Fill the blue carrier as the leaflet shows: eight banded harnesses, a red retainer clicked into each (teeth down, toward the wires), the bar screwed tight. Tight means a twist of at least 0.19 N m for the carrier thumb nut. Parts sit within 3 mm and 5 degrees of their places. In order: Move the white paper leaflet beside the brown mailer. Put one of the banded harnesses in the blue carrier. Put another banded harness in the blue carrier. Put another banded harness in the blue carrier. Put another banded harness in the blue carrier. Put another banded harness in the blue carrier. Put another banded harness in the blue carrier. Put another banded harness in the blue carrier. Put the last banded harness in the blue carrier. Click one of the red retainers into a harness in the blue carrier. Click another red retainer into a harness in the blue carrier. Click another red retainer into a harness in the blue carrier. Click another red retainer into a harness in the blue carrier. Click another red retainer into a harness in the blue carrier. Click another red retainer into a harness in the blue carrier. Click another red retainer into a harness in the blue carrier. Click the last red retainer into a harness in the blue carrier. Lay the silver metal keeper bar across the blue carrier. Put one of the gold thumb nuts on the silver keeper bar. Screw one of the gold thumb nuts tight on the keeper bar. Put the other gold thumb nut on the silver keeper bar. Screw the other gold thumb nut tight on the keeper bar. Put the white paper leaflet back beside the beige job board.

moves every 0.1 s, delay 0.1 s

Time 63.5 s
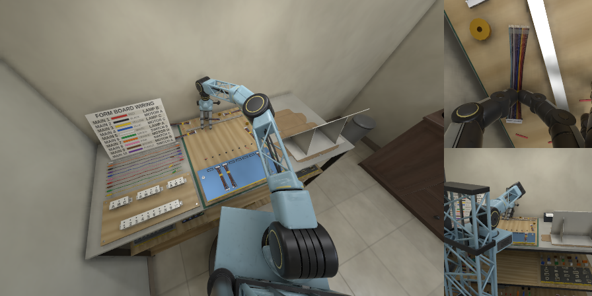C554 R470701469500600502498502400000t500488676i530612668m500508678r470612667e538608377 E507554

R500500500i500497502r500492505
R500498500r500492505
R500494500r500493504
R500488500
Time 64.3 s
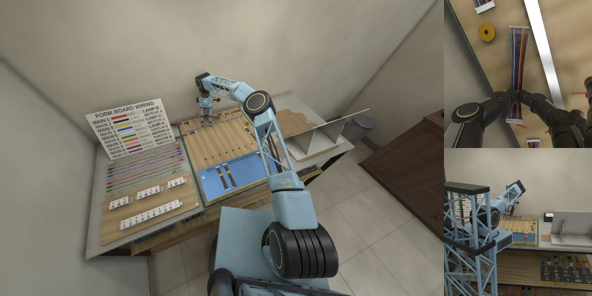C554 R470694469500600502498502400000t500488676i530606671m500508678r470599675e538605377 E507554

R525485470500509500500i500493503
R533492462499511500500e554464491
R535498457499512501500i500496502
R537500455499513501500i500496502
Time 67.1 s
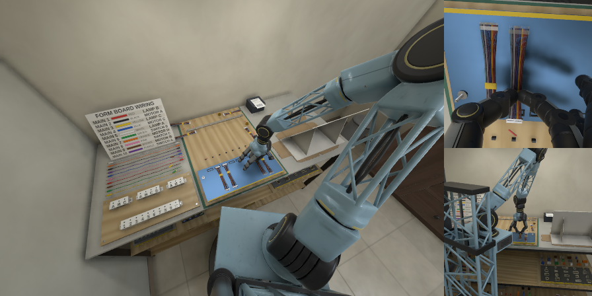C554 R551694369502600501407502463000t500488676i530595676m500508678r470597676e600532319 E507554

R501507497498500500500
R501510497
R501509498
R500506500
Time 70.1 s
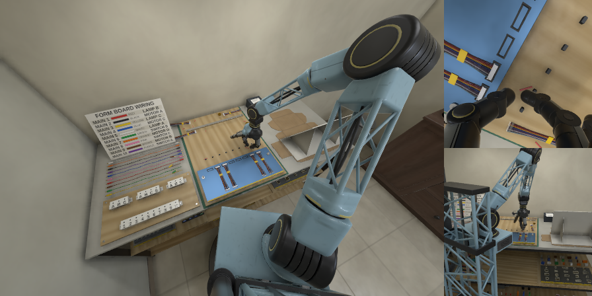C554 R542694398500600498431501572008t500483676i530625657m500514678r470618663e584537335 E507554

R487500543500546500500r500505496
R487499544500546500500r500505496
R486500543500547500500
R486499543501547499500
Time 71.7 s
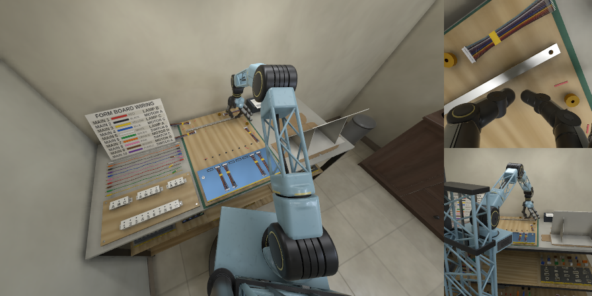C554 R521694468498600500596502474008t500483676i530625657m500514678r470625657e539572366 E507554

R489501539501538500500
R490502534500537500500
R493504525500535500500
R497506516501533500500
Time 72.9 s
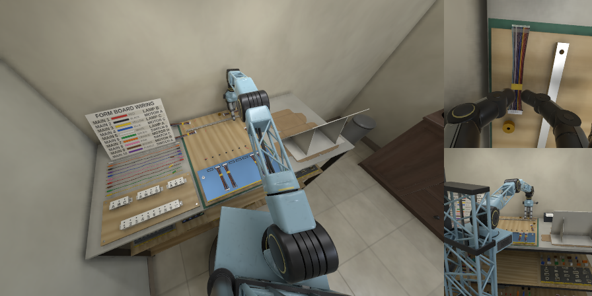C554 R515696488499600502539502408008t500483676i530625657m500514678r470625657e529600374 E507554

R503514500
R502513500
R501508500
hold
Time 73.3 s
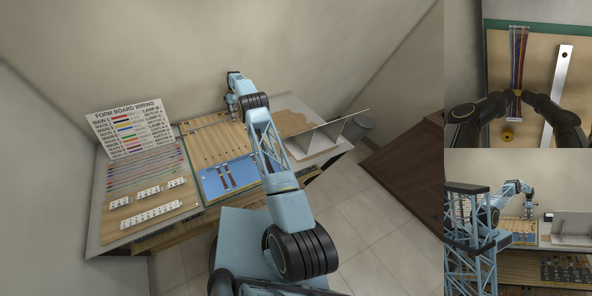C554 R516701488499600502539502408008t500483676i530625657m500514678r470625657e530602375 E507554

hold
Rt500503500m500497500
Rt500505500m500496500
Rm500495500
Rt500505500m500495500
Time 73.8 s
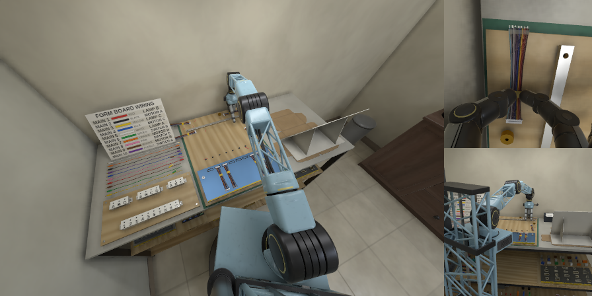C554 R516701488499600502539502408002t500486676i530625657m500511678r470625657e530603375 E507554

Rt500501500m500499500
Rt500505498i500498502m500493497r500498502
Rt500509496i500493506m500487494r500493506
Rt500512495i500493506m500483492r500493506
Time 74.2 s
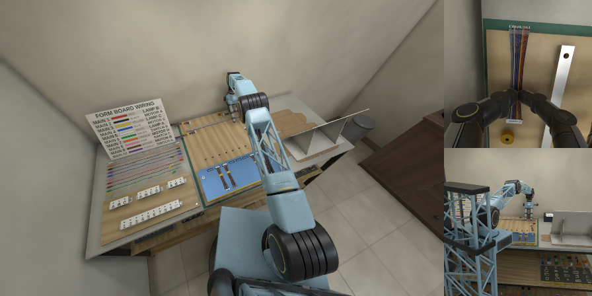C554 R516701488499600502539502408000t500488676i530624658m500509678r470624658e530602375 E507554

Ri500492506r500492506
Ri500492506r500492506
Ri500492506r500492506
Ri500492505r500492505
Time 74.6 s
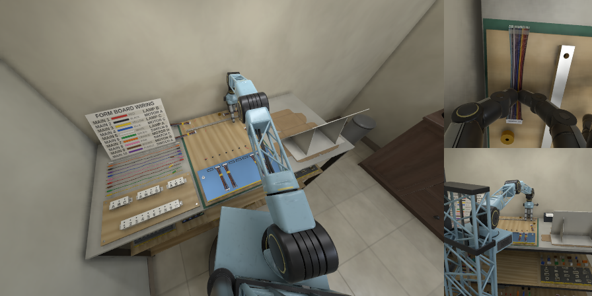C554 R516701488499600502539502408000t500488676i530614666m500509678r470614666e530602375 E507554

Ri500492505r500492505
Ri500492505r500492505
Ri500492505r500492505
R500499500i500493504
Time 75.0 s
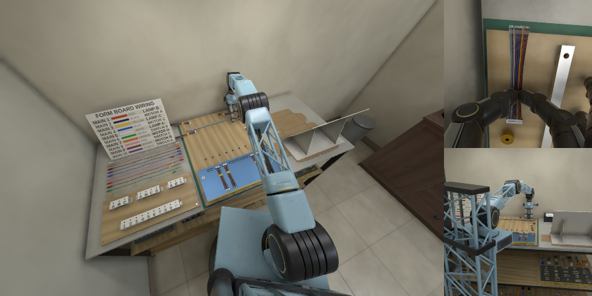C554 R516701488499600502539502408000t500488676i530604672m500509678r470604672e530602375 E507554

R500496500
R500491500
R500485499
R500480499
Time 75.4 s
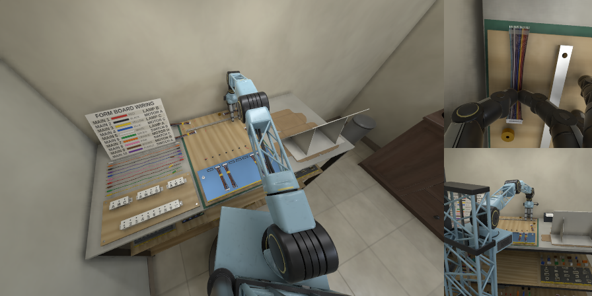C554 R516699488499600502539502408000t500488676i530598675m500509678r470599675e530602375 E507554

R501478498500498500500
R502480490500488500500
R504483481500476500500
R506489470500469500500e510449485
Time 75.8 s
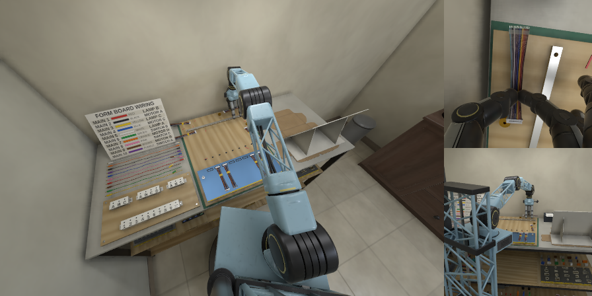C554 R517691485499600502548502412000t500488676i530598675m500509678r470599675e530595373 E507554

R507496464500468500500e514449483
R508499459499466500500
R508499457499463500500
R508499456500460500500
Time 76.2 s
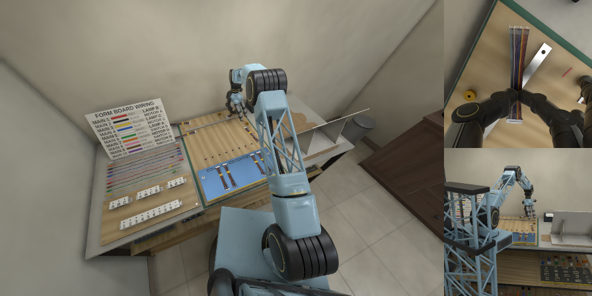C554 R519689471498600501583502444000t500488676i530598675m500509678r470599675e535574366 E507554

R509499456500459500500
R508499456499458500500
R509499457499456499500
R509500457499455499500e527474483
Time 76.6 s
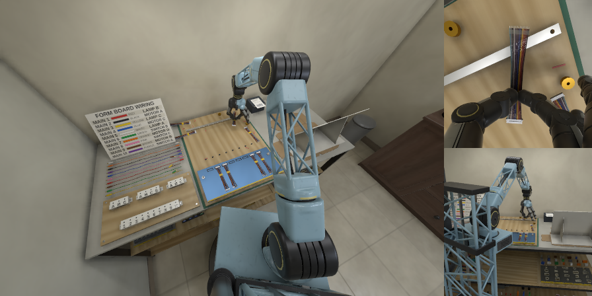C554 R523689453498600501600502498000t500488676i530598675m500509678r470599675e542558358 E507554

R509499456499455500500
R509500456499454500500
R509500457499453500500
R508499457499453500500
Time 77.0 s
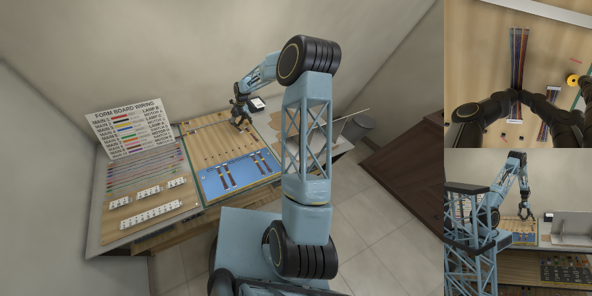C554 R526689436499600500581501559000t500488676i530598675m500509678r470599675e552548351 E507554

R509499457499453500500
R509500456499452500500e528484483
R508500456499452500500e528486483
R509500457499453500500e527487483
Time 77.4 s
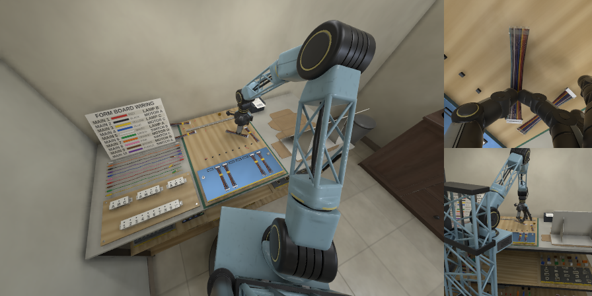C554 R529689418500600499526501596000t500488676i530598675m500509678r470599675e562540343 E507554

R509500457499453500500e524488482
R509500457499453500500e524488482
R509500457499454500500e523489482
R509500456499455500500e522489481
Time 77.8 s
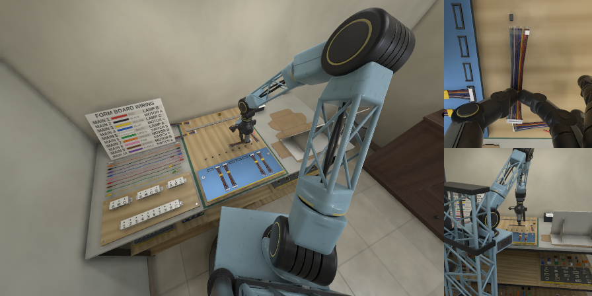C554 R533689401501600499461502592000t500488676i530598675m500509678r470599675e572535336 E507554

R509500456499456500500e521490481
R509500456499457500500e520491481
R509500457500458500500e519491481
R508501457500459500500e517491481
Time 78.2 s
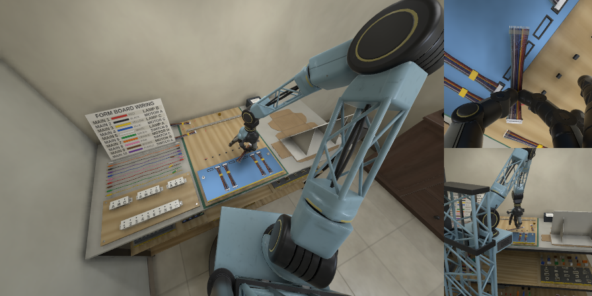C554 R536689383501600499415502553000t500488676i530598675m500509678r470599675e580530328 E507554

R508501458499460499500e516493482
R507504464499462499500
R507507471499464500500
R504510482499466500500
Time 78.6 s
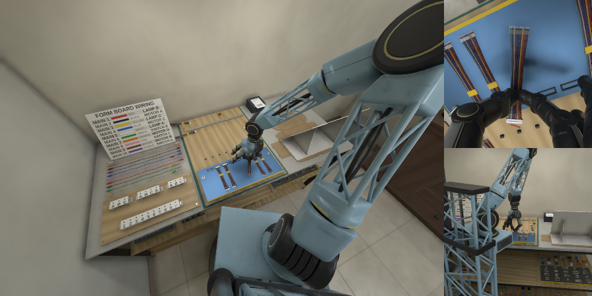C554 R539690367502600501400502500000t500488676i530598675m500509678r470599675e586527320 E507554

R502511492499469500500
R500507498500479500500
R500503500500491500500
hold
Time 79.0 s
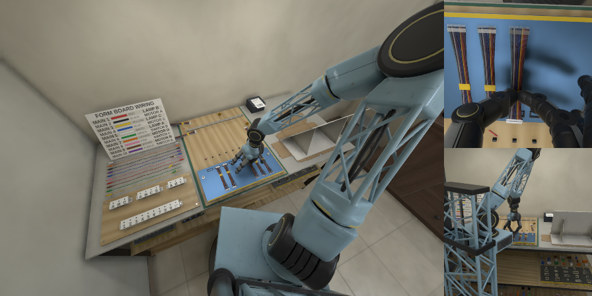C554 R540693364502600501407502463000t500488676i530598675m500509678r470599675e591529321 E507554

hold
hold
R501503499499499500500
R502508499
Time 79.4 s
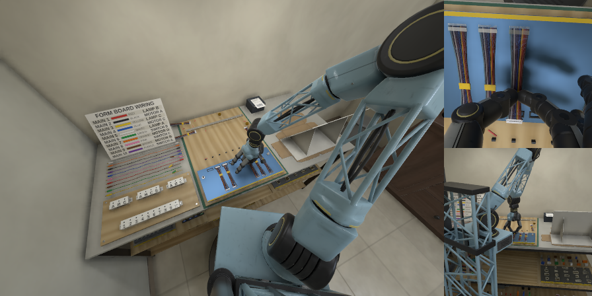C554 R540693364502600501407502463000t500488676i530598675m500509678r470599675e591530322 E507554

R502510499498499501500
R501509499
R500505501
R499502503
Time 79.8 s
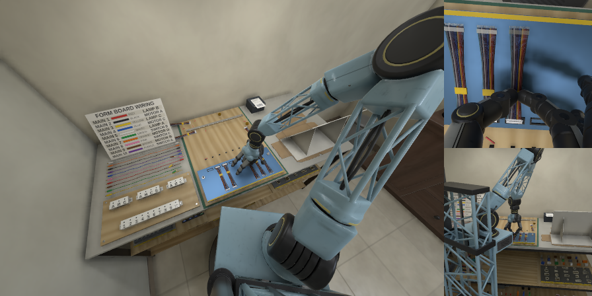C554 R540697363501600498408500462000t500489676i530598675m500509678r470599675e593532324 E507554

hold
R499500501
hold
hold
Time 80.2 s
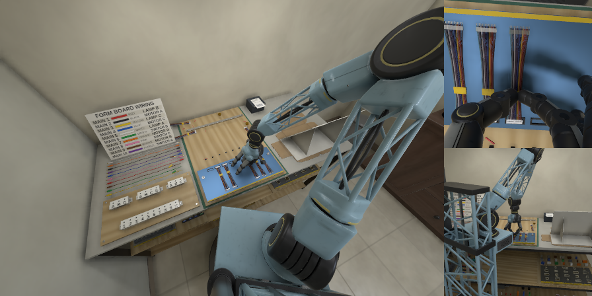C554 R540697364501600498408500462000t500489676i530598675m500509678r470599675e593533325 E507554

hold
hold
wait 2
Rt500509496i500501499m500486493r500503498
Rt500499498i500512493m500497497r500512493
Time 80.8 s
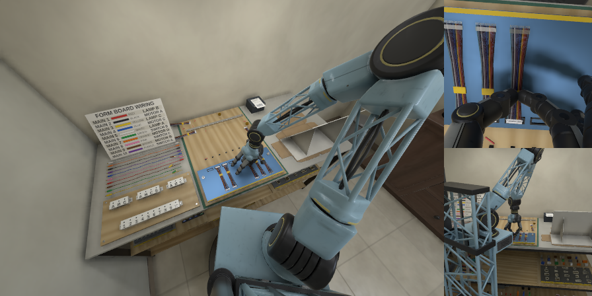C554 R540697364501600498407500462000t500489676i530598675m500509678r470599675e592533325 E507554

Rt500489500i500521487m500510500r500519487
Rt500486501i500521485m500515501r500516489
Rt500488501i500512491r500511491
Rt500493500i500505496r500509493
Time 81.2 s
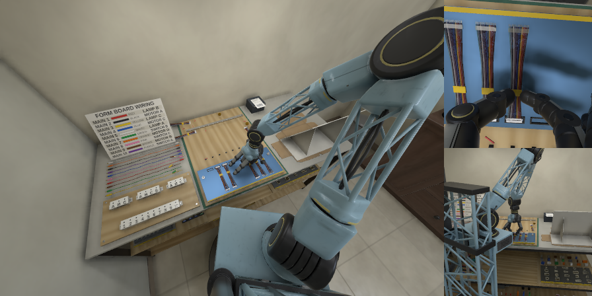C554 R540697364501600498408500462012t500481676i530618663m500516677r470616664e592533325 E507554

Ri500505496m500503500
Ri500505496
hold
R500498500
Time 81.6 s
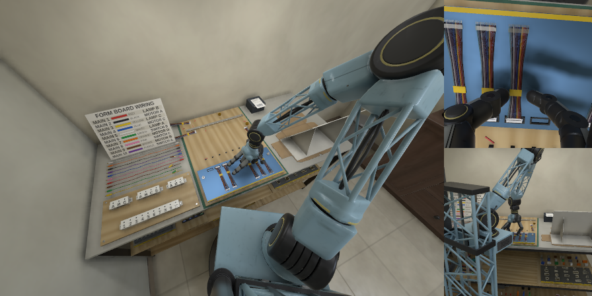C554 R540697364501600499408500462026t500474676i530623658m500524678r470624657e592533325 E507554

R498495502501500499500i500502498
R494491506501501498500
R484490515501502497500e488500507
R473492527500503496500e483508519
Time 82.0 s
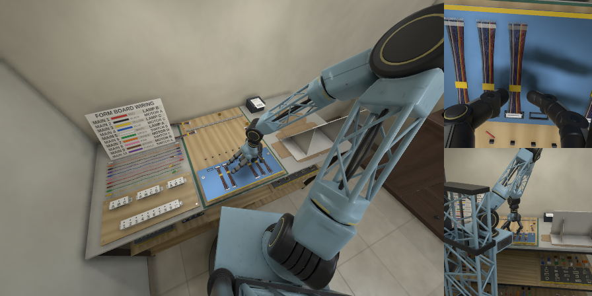C554 R538695366503600499407502463026t500474676i530623659m500524678r470624657e591532325 E507554

R463496537501503496500e476514528
R457497542501503496500e471517532
R456497542501503495500e468518532
R456496543501504495500e466519531
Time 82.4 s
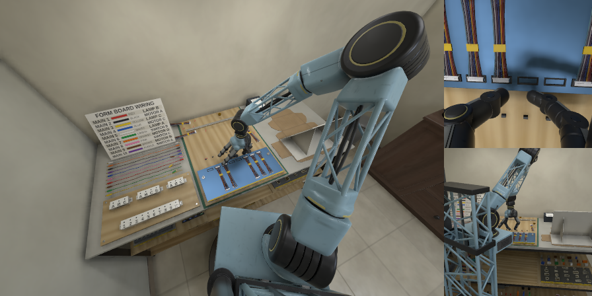C554 R524693381508600500406508467027t500474676i530623659m500524678r470624657e583536334 E507554

R456497543502504495500e465521530
R456497543502504495500
R457497543502503495500
R456497544501503495500
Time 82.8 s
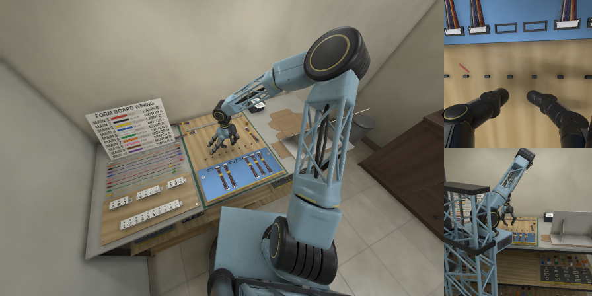C554 R507692398516599500405515472027t500474676i530623659m500524678r470624657e569545347 E507554

R456496543501504495500
R456497543502504495500
R456497543502504495500e458531521
R456497543502504495500e457535521
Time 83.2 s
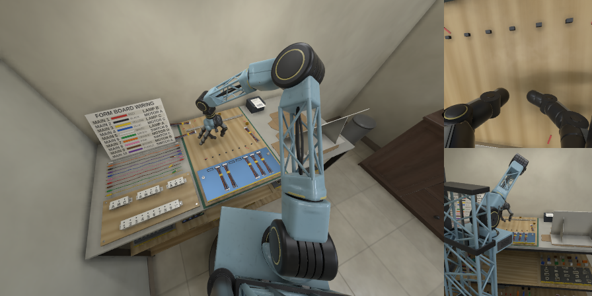C554 R489691416523597500405522477027t500474676i530623659m500524678r470624657e553556357 E507554

R457497544501503495500
R456497543501503495500
R458498541501503495500
R463498538502503496500
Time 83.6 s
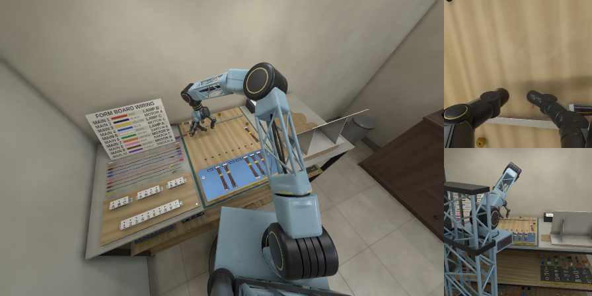C554 R472689433529596498406528482027t500474676i530623659m500524678r470624657e534572365 E507554

R466498535502502497500
R472498530502502497500
R476500526501501497500
R479500523501501497500
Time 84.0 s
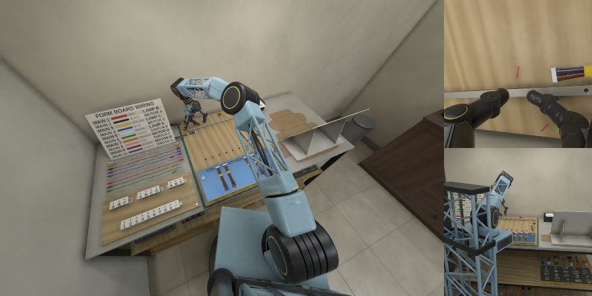C554 R459689446534594497407533486027t500474676i530623659m500524678r470624657e515588367 E507554

R482501520501501497500
R485505516502502496500
R491506511
R497504505501501498500
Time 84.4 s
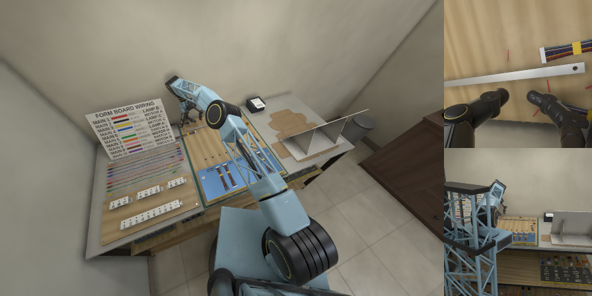C554 R452690453537593497408537489027t500474676i530623659m500524678r470624657e499606366 E507554

hold
hold
hold
R501504501
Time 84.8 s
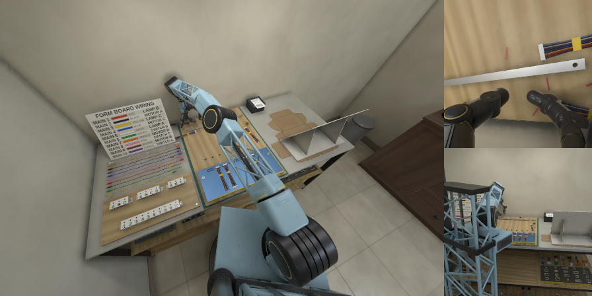C554 R452690454538592497408538489027t500474676i530623659m500524678r470624657e495611365 E507554

R501508500
R501512500
R500510500
R500507500
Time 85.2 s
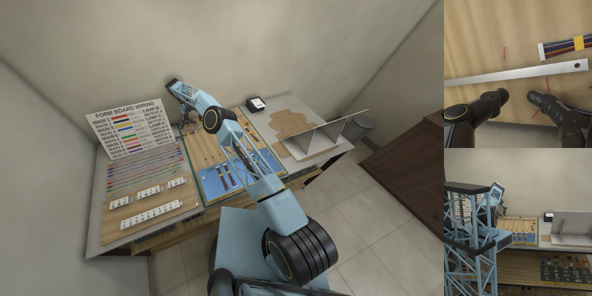C554 R452694454538592497408538489027t500474676i530623659m500524678r470624657e495612365 E507554

hold
hold
hold
R501500496
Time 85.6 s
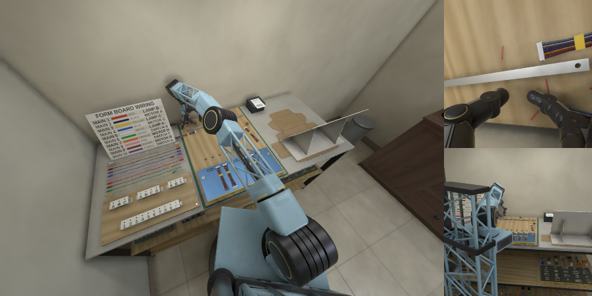C554 R452695454538593497408537489027t500474676i530623659m500524678r470625657e495612365 E507554

R503500492
R504499487
R505500484r500499501e520476503
R505500485
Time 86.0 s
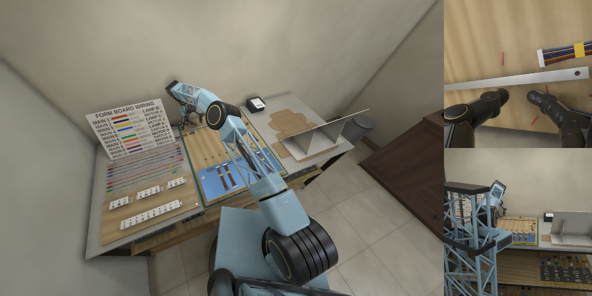C554 R453695451538593497408537489027t500474676i530623659m500524678r470626656e499607366 E507554

R504500489
R502498494
R500497497
R501494500
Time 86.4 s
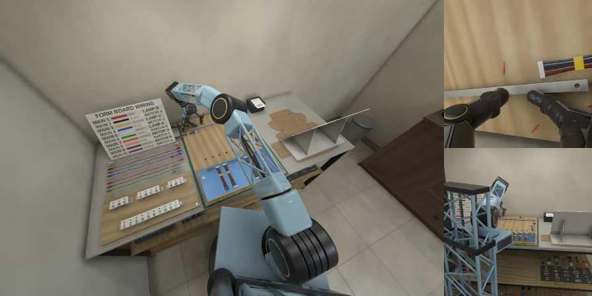C554 R454694447538593497408537489027t500474676i530623659m500524678r470625656e504600367 E507554

R500492500
R500493500
hold
hold
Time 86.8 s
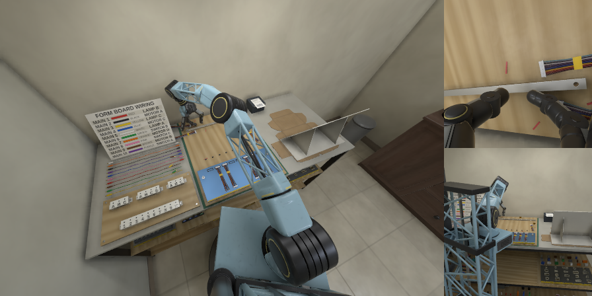C554 R454692447538592497408538489027t500474676i530623659m500524678r470625657e504598367 E507554

hold
hold
R499499500500487503500t500503500i500502498m500496500
R497500500500474506500t500504500m500495500
R495498499499465508500t500504500m500495500
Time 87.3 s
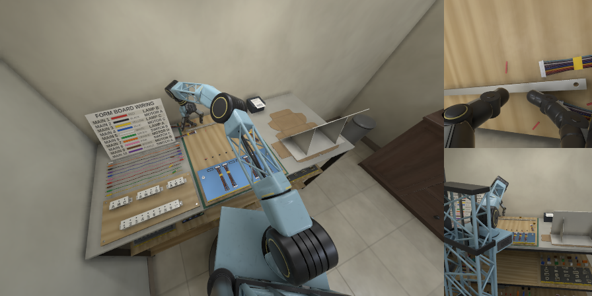C554 R454692447537593499408537484025t500475676i530623659m500523678r470625657e506597367 E507554

R492499499498461509500t500504500m500495500e535475504
R487500501497458510500t500504500m500495500
R485500502495457510500t500504500
R481500503494458509500t500501500m500498499
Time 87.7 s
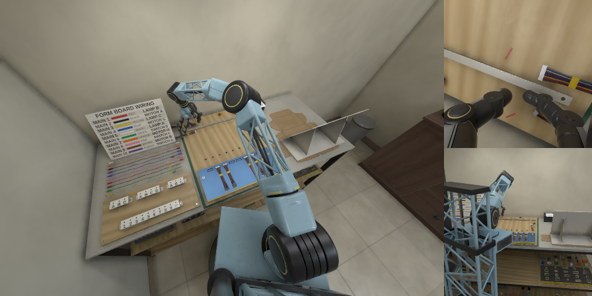C554 R450692447523597512426526438014t500479676i530622660m500517678r470625657e518587368 E507554

R478501503493460507500t500504499i500501499m500492497r500498501
R476501504492462506500t500502500i500503497m500499500r500500499e506523508
R475501505492463505500t500502499i500503497m500497499r500500499e498530508
R475503505493466504500t500506498i500500499m500492497r500497503
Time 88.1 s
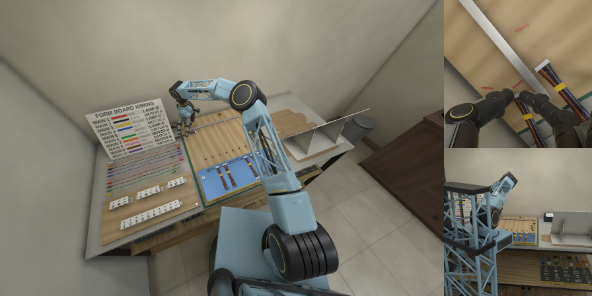C554 R441692448507599511469512406005t500483675i530621660m500511677r470623658e523591371 E507554

R474503504494470502500t500499500i500503497m500501500r500501500
R475502503496479501500t500499501i500503497m500505502
R478503503498490501500i500503497
R483503503i500503497
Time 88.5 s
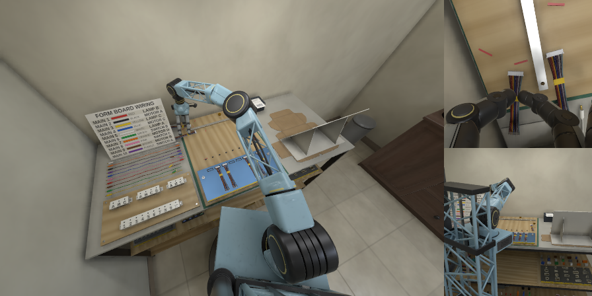C554 R430693450500600502510502401004t500484675i530619662m500511677r470624657e515603371 E507554

R487504502i500503497
R491504501i500504497
R496505500
R499503500i500505495
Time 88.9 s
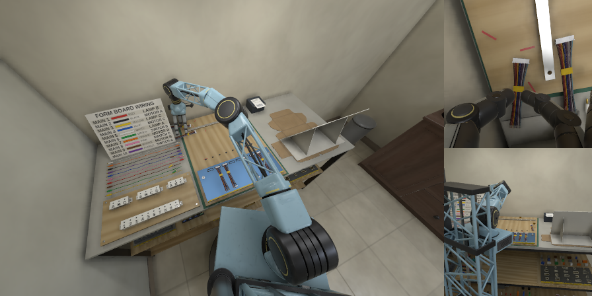C554 R425695451500600502512502401008t500483676i530617664m500514678r470625657e508608370 E507554

R500501500500500500500i500505496
Ri500505496
hold
Ri500504496
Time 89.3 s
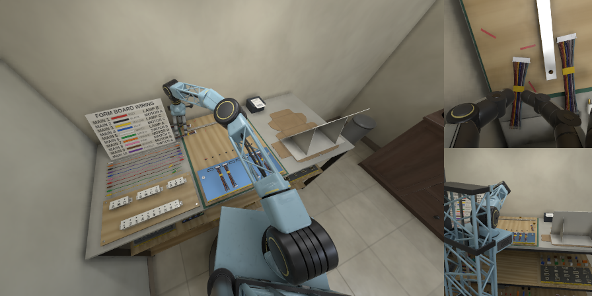C554 R424696451500600502512502401008t500483676i530621661m500514678r470625657e507608370 E507554

R500501500
R500506499500501500500
R500511497500502500500
R500513497
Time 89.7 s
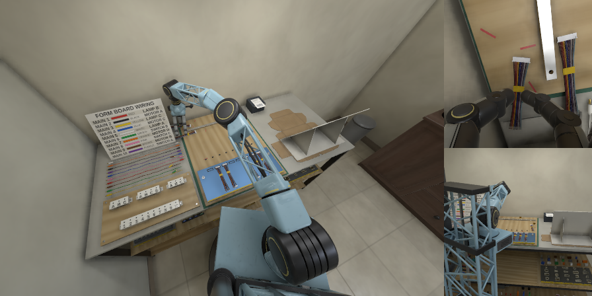C554 R424697451500600502512502401008t500483676i530624657m500514678r470625657e507609370 E507554

R500512497500501500500
R500507498
R500503499
hold
